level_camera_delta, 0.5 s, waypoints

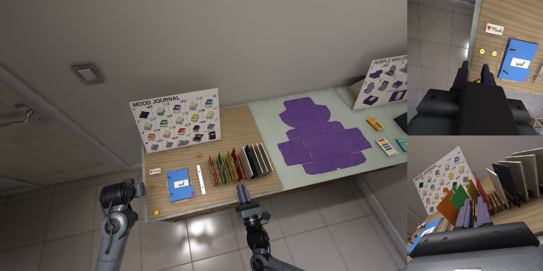R 173 792 148, -21 0 98, 93 31 20, 13. L -279 743 130, -5 97 25, 98 0 21, 30. Base. Head 0 62. Camera 1689, 0 88 47, 100 0 0

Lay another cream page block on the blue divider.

R557491525508499466500 L500500500 B500500500
